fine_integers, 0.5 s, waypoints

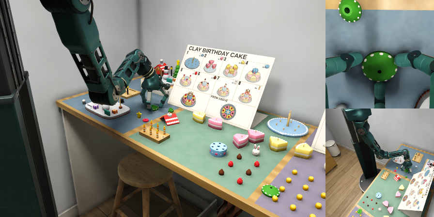R 385 319 11, 0 0 -100, -100 -1 0, 54, tips 0 -38 148, 29 17 145, -29 17 145. Base. Camera 100 -760 498, 27 87 -41, 96 -29 0
38500,31909,1088,-22306,22081,-55,5395,0,-3799,14828,2930,1692,14521,-2945,1700,14529,0,0,0

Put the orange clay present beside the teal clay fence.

38427,31849,649,-22345,22098,-27,5409,0,-3428,14267,2988,1704,14409,-2944,1708,14410,22,-1,-1
